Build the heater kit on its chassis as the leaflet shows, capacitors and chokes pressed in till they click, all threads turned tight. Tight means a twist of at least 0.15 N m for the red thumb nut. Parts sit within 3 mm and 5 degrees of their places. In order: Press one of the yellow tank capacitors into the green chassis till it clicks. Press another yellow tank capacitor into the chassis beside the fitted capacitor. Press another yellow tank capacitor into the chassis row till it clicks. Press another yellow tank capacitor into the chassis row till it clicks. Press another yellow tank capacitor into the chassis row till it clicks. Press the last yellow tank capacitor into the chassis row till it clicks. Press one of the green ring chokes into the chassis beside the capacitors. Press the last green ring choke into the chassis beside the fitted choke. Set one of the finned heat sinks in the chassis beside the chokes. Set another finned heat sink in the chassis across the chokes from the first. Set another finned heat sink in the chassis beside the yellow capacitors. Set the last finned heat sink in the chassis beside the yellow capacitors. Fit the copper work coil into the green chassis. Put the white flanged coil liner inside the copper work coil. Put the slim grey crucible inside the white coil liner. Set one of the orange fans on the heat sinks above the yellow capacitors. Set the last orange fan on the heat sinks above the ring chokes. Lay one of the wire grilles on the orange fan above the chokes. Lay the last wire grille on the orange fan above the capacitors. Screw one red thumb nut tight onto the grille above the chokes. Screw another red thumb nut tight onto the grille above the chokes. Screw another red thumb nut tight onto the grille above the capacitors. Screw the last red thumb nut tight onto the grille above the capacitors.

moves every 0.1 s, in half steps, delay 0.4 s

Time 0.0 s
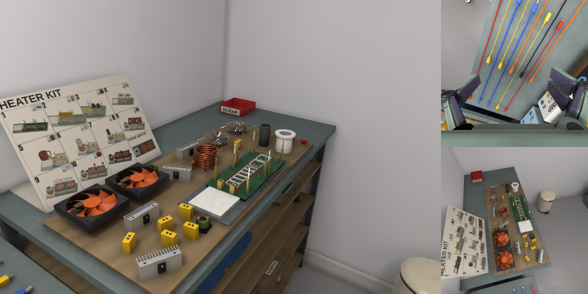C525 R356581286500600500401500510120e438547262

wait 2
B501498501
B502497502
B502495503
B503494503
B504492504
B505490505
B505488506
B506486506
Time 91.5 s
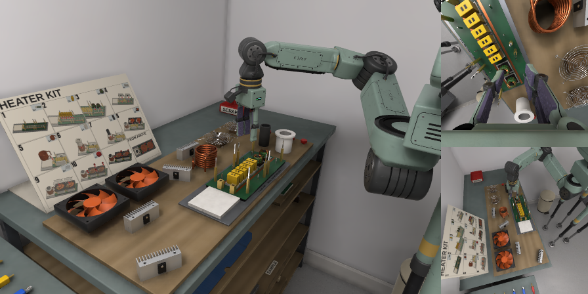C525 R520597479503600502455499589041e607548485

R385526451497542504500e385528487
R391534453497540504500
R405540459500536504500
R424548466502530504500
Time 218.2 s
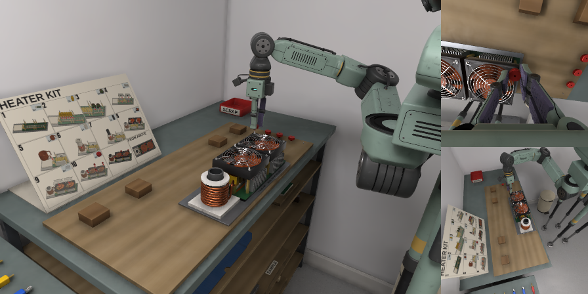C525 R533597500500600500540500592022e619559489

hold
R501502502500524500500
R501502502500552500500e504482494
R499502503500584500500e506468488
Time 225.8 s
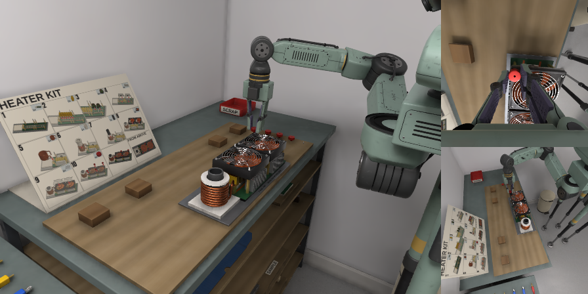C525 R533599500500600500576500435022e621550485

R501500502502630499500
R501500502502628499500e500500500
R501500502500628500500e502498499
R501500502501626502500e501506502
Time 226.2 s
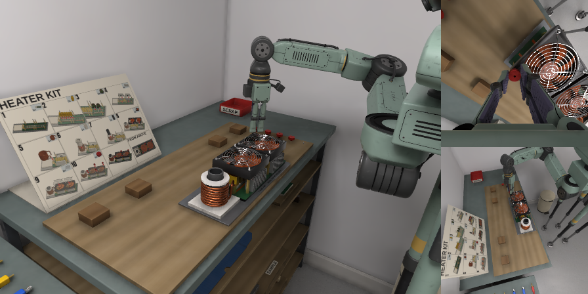C525 R533599500500600500498500400022e621550485

R501500502502628499500
R501500502500626500500e500502500
R503500501500628500500e502498499
R503500501502628499500e501504502
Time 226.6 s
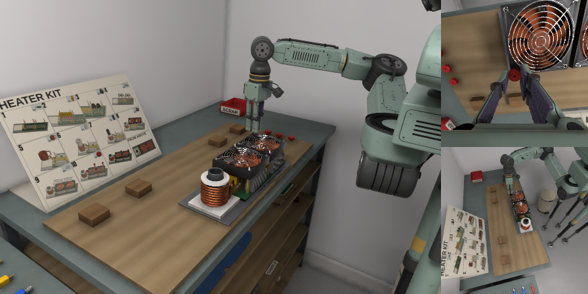C525 R533599500500600500420500440022e621550485

R503500501502628499500e501502502
R500500500500626500500e501504502
R500500500500628500500
R502500499500618500500e501478488
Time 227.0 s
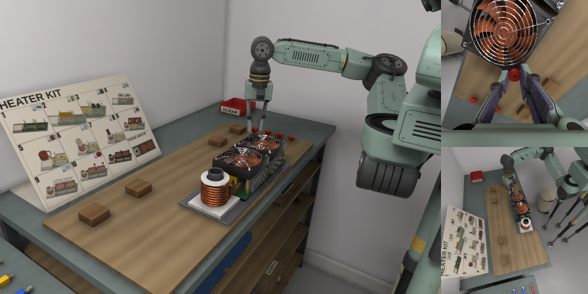C525 R533599500500600500403500524022e621550485

R503500501500578500500
hold
hold
R502500499502500499500
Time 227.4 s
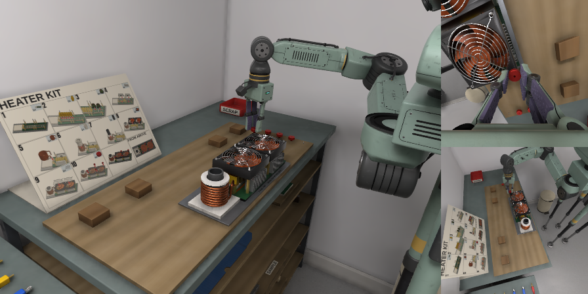C525 R533599500500600500456500590022e621548484

hold
hold
R503500501500492500510
R503500501500480500508
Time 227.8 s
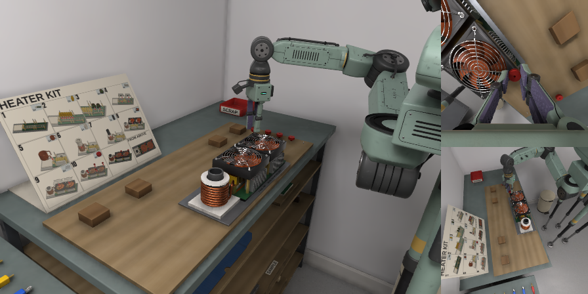C525 R533599500500600500470500595022e621547484

R503500501500456500500
R503500501500430500500
R503500501502402499500
R503500501502384499500e497540517
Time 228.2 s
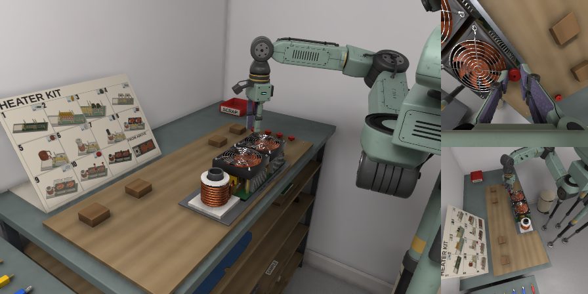C525 R533599500500600500465500594022e621548484

R500500500500374500500
R500500500499376498500e494528512
R500500500499374498500e497508504
R500500500500372500500e496504502
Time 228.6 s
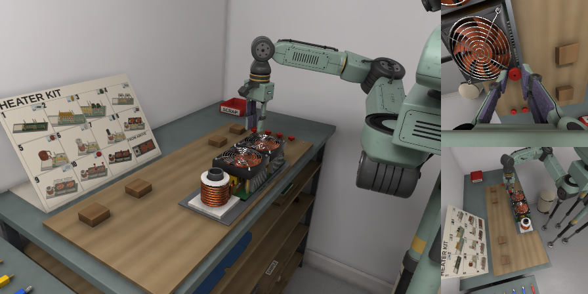C525 R533599500500600501416500555030e621555487

R498500501500372500500e499494498
R499500503500374500500e498500501
R500500500500372500500e501492497
R500500500500374500500e498504501
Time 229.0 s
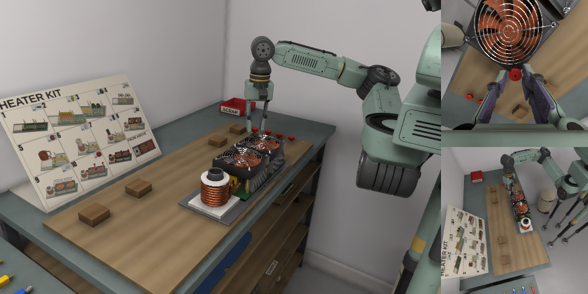C525 R533598500500600500405500469030e620559489

R500500500502376499500e499496498
R498500501500372500500e496502502
R500500500499372498500e498498501
R497500499500372500500e498500501
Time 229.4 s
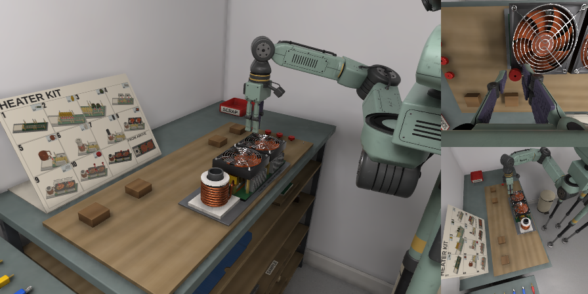C525 R533599500500600500464500407030e620558489

R499500498502372499500e495504503
R499500498502372499500e500500500
R500500500500372500500e499508503
R500500500500376500500e501494497
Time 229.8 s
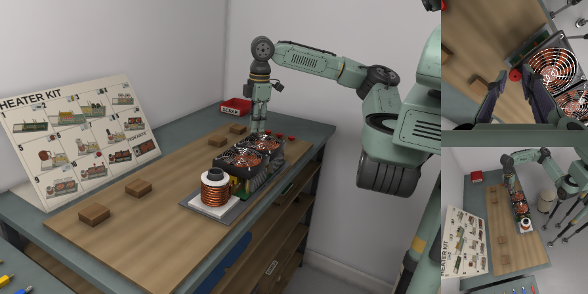C525 R533599500500600500550500413030e620558489

R500500500500372500500e500502500
R500500500499374498500e501490497
R499500498499372498500e498500501
R502500499500380500500
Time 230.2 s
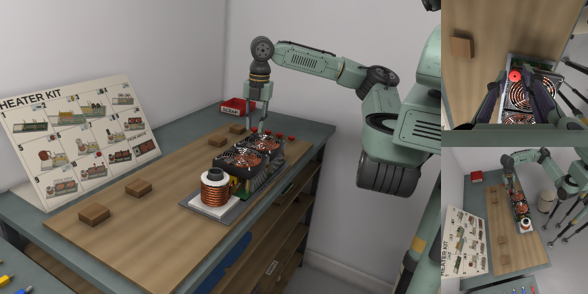C525 R532599500500600500599500486030e620559489

R501500497500422500500e499522507
R500500500500470500500
hold
R500500500500500500500
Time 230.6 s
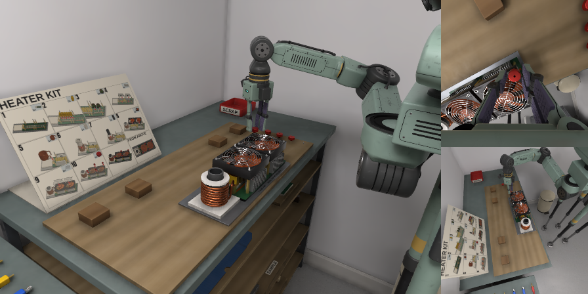C525 R533598500500600500574500567030e619560489

hold
R500500500500502500483
R500500500500508500500
R500500500500518500500
R501500502500542500500e504486494
R501500502500568500500
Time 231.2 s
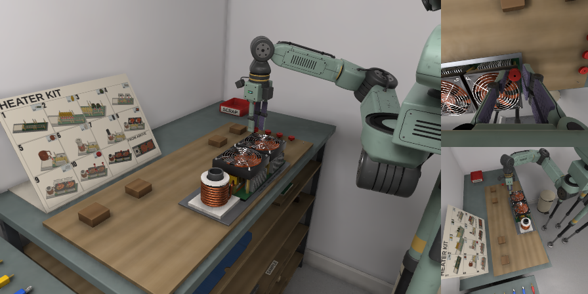C525 R533599500500600500565500576030e619561490

R499500503500596500500e507468488
R499500503500616500500
R501500502501624502500e507456481
R501500502503630501500
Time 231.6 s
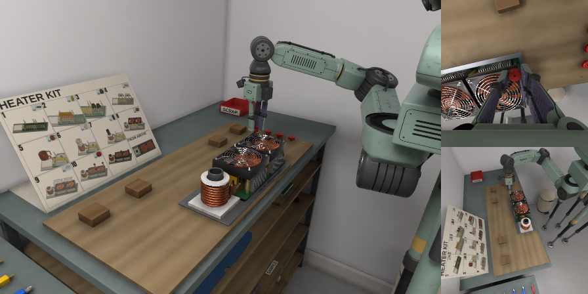C525 R533599499500600500579500562023e620559489

R501500502502628499500e503482492
R501500502500626500500
R501500502500626500500e500500500
R501500502500626500500e502498499
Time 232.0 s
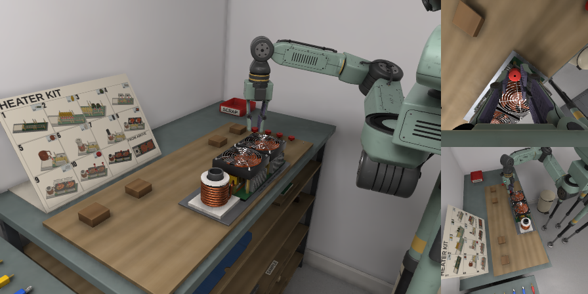C525 R532599500500600500599500486022e621551485

R501500502500628500500e501504502
R503500501500628500500
R503500501501628502500e502500499
R503500501500626500500e502510504
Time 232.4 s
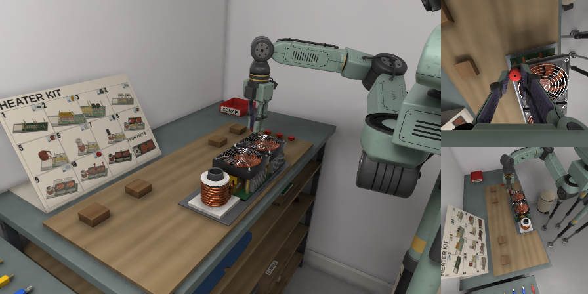C525 R532599500500600500552500414022e621550485

R503500501500628500500e501504502
R502500499500630500500e502500499
R502500499500628500500e501496497
R502500499500628500500e502500499
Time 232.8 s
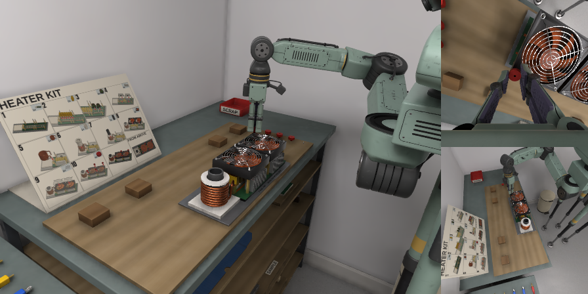C525 R533599500500600500465500406022e621550485

R502500499500626500500e501494497
R502500499501628502500e504508503
R500500500501628502500
R500498500501626502500e501504502
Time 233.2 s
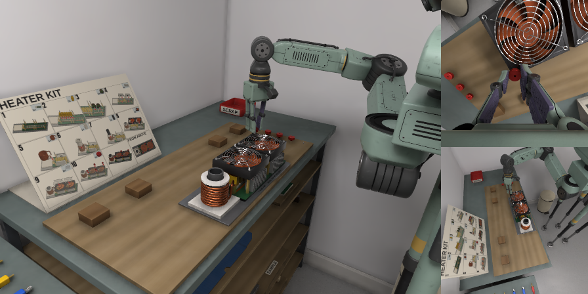C525 R533599500500600500405500469022e621550485

R500498500501626502500
R500498500501620502500
R500498500501580502500
hold
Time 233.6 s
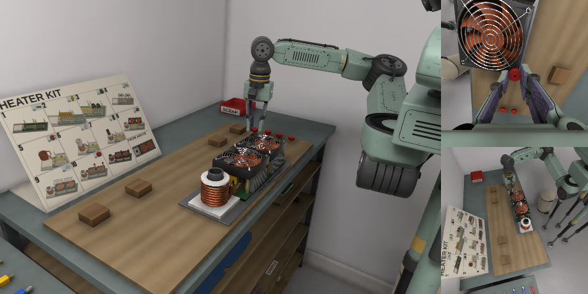C525 R533599500500600500416500555022e621550485

R500498500500506500500
hold
hold
R500500500500492500510
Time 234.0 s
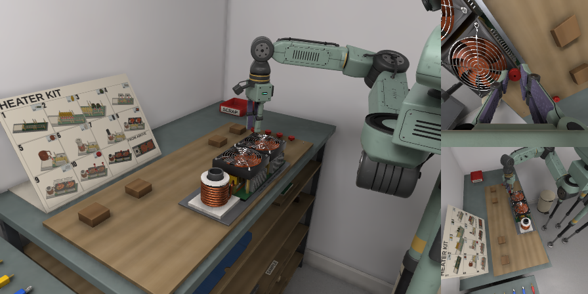C525 R533599499500600500469500595022e621547484

R500500500500480500508
R501500502500456500500
R500500500500432500500
R500500500500406500500e498532514
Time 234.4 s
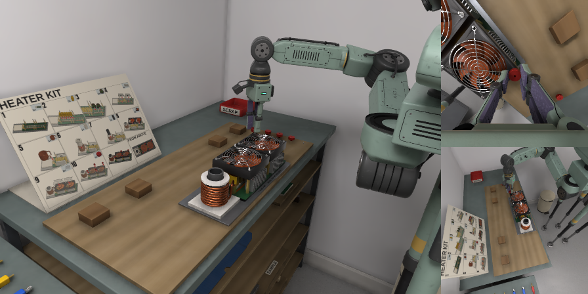C525 R533599499500600500468500595022e621547484

R500500500500386500500
R500502500502374499500e494538516
R501502502502374499500
R501500502501374497500e494512505
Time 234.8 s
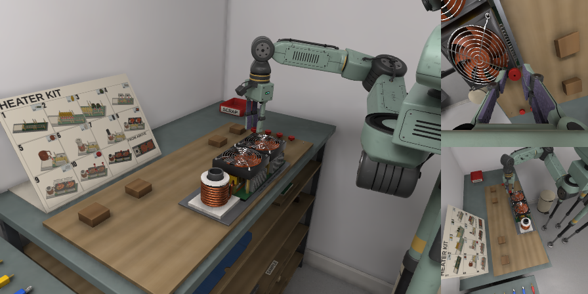C525 R533599500500600500431500572030e621552486

R500500500499374498500e496504502
R500500500499372498500e498488496
R500500500500372500500e500500500
R501500502500374500500e500500500
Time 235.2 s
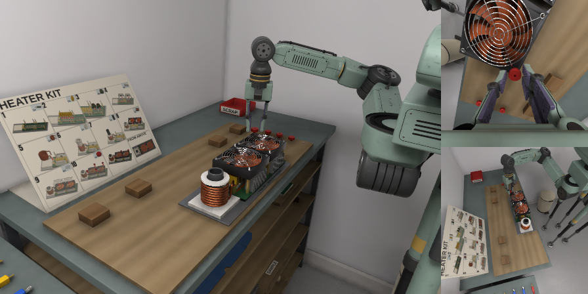C525 R533599500500600501400500492030e620559489

R498500501500374500500e498500501
R498500501500374500500e496504502
R497500499500372500500e497496499
R500500500500372500500e496504502
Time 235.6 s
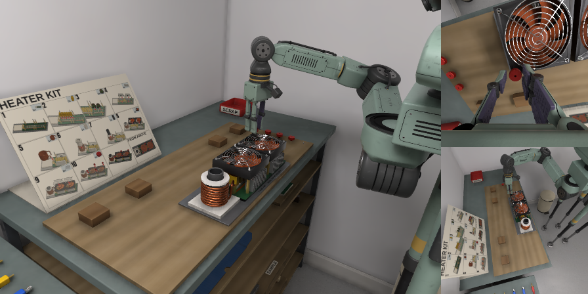C525 R533599500500600500444500417030e620559489

R500498500502372499500e499494498
R500500500500374500500e498502501
R499500498502372499500e501492497
R499500498500374500500e498502501
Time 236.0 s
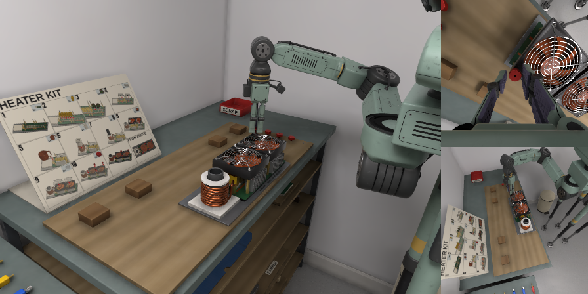C525 R533599500500600500530500405030e620559489

R499500498500374500500e500498500
R500500500499372498500e498502501
R500500500502372499500e498502501
R500500500500372500500e500500500
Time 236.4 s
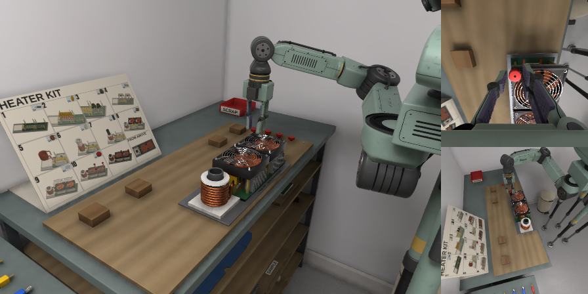C525 R533599500500600501593500463030e620558489

R502500499500382500500e499506503
R502500499500422500500
R499502498500466500500
hold
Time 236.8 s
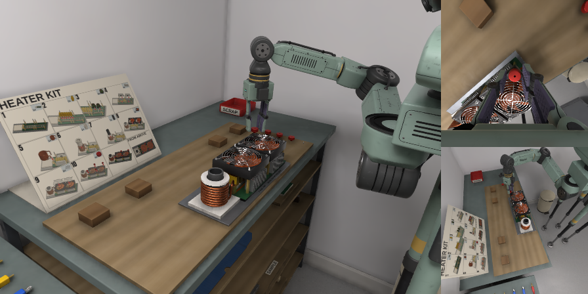C525 R532599500500600501587500550030e620559489

R500500500
R501500502500504500483
R500500500500510500500
R500500500500520500500
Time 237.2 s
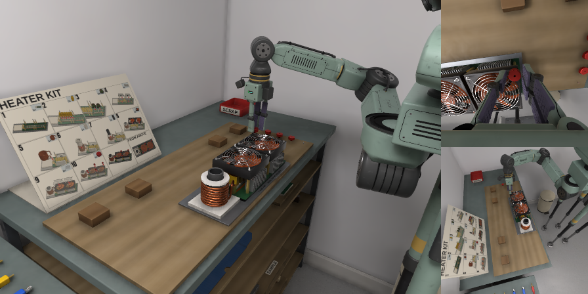C525 R532599500500600500564500577030e619560489

R500500500500542500500e504482494
R500500500500566500500
R500500500500594500500e505466487
R500500500500614500500
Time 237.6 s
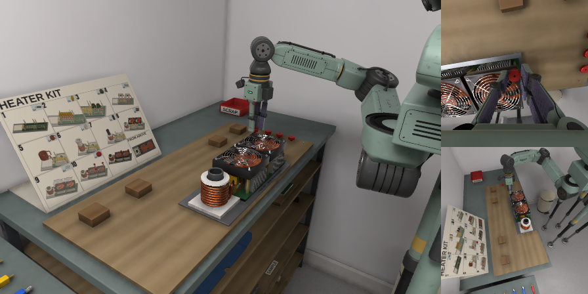C525 R533599500500600500569500572023e620560489

R500500500500626500500e504454480
R500498500500628500500e503470488
R500498500500626500500
R501498502500626500500e500500500
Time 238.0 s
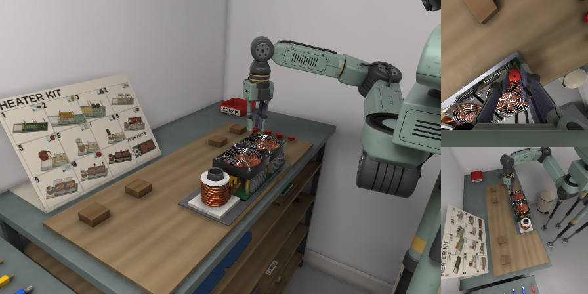C525 R533599500500600500598500520022e621554487

R501498502500626500500
R501498502501628502500e500510504
R501498502501626502500
R501498502501626502500e501506502
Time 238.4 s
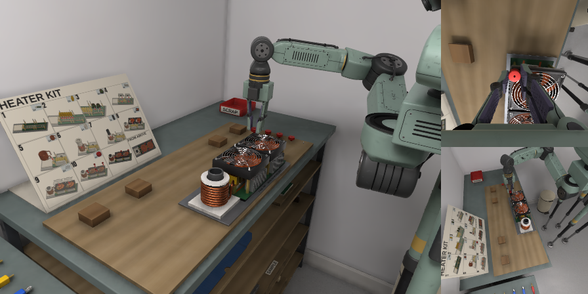C525 R533599500500600500576500435022e621550485

R501498502500626500500
R501498502500626500500e500502500
R501498502502628499500e502498499
R501498502502626499500e501504502
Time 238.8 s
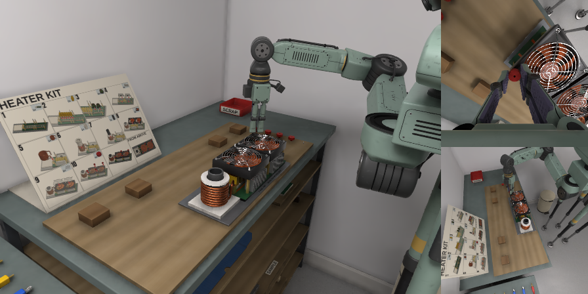C525 R533599500500600500497500400022e621550485

R501498502503628501500
R501498502503626501500e502500499
R503498501500628500500
R503498501500628500500e501504502
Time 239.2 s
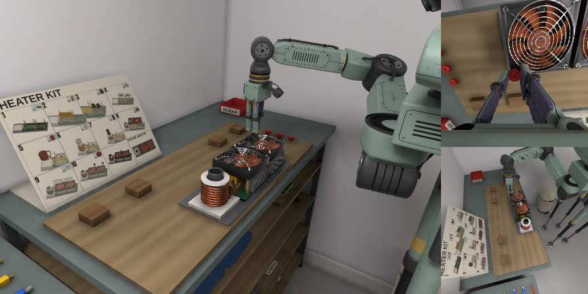C525 R533599500500600500420500440022e621550485

R503498501500628500500e501504502
R503498501500626500500e501504502
R502498499502626499500
R502498499502620499500e501476488
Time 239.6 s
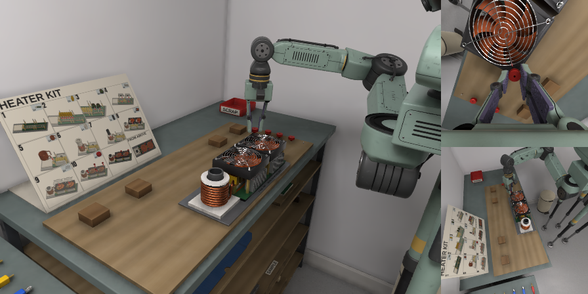C525 R533599500500600500403500524022e621550485

R502498499500580500500
hold
hold
R502498499500500500500
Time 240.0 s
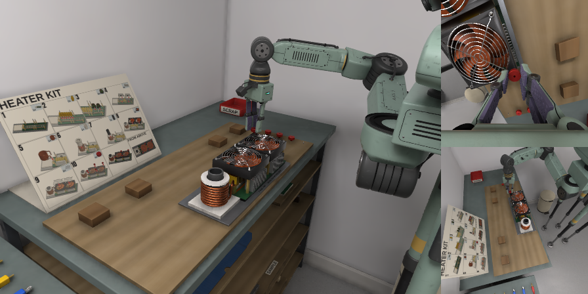C525 R533599500500600500457500590022e621548484

hold
R502498499500498500510
R502498499500492500508
R502498499500480500500
R501500502500456500500
R500502500500432500500
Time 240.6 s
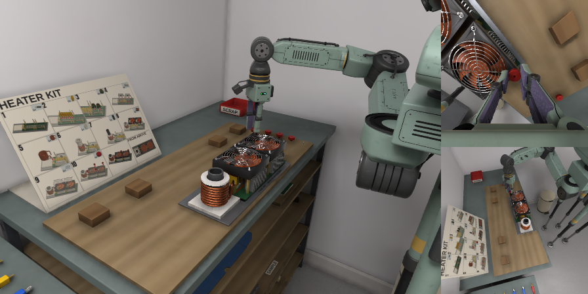C525 R533599500500600500470500595022e621547484

R500502500502408499500
R500500500502388499500e494538516
R500500500500378500500
R501500502499374498500e494528512
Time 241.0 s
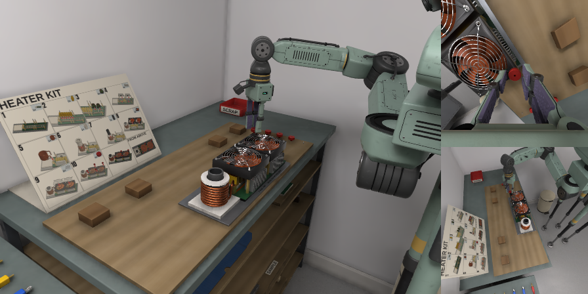C525 R533599500500600500450500587030e621551486

R501500502499378498500e499504503
R500500500501376497500e498500501
R500500500500376500500e501494497
R498500501500374500500e498502501
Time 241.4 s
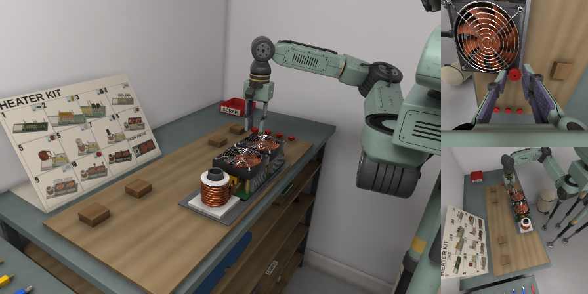C525 R533599500499600500403499526030e620559489

R501500502500376500500e502498499
R500500500500376500500e496502502
R500500500500378500500e498500501
R498500501500378500500e500500500
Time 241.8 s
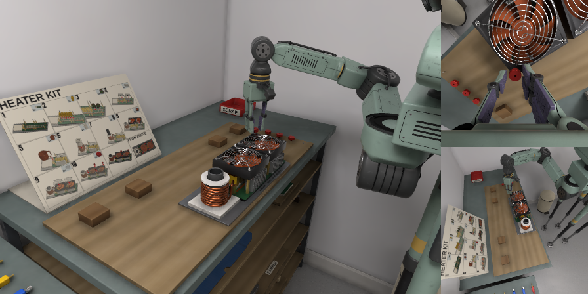C525 R533599500500600500418500442030e620558489

R498500501502376499500e496504502
R500500500502374499500e499496498
R499500498500376500500e496504502
R500500500499378498500e499494498
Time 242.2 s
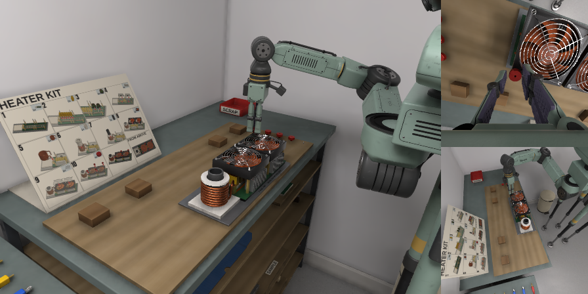C525 R533599500500600500491500400030e620559489

R497500499499376498500e496502502
R499500498500376500500e500498500
R499500498500376500500e502498499
R502500499500376500500e500500500
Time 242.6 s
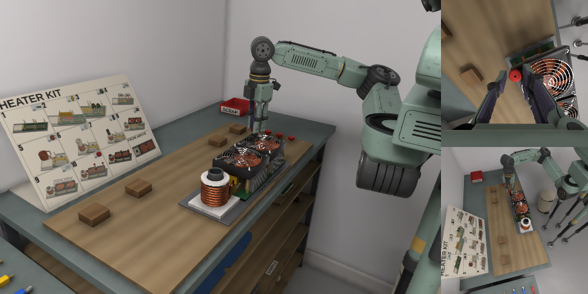C525 R533599500500600500571500430030e620559489

R500500500500376500500e502498499
R500500500500376500500e499508503
R502500499500376500500
R501500497500382500500e499508503
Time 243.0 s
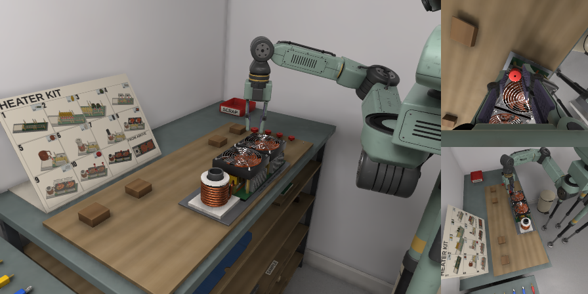C525 R532599500500600500600500510030e620558489

R500500500500426500500e504484494
hold
R500500500500496500500
hold
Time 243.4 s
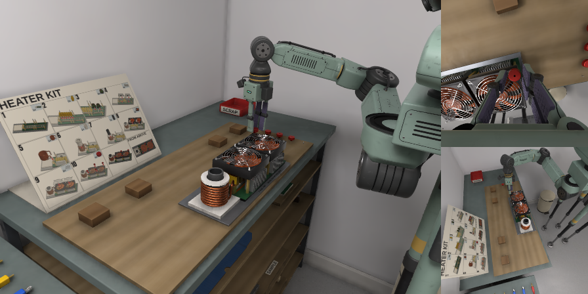C525 R533599500500600500556500583030e619561490

R500500500500500500483
R500500500500508500500
R500500500500520500500
R500500500500542500500e502484495
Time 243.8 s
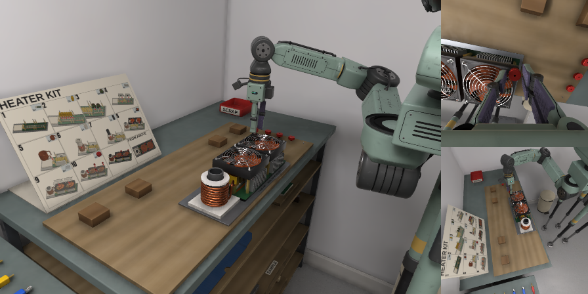C525 R533599500500600500536500593030e620559489

R500500500500566500500
R500500500500592500500e503466488
R500500500500612500500
R500500500500622500500e504456480
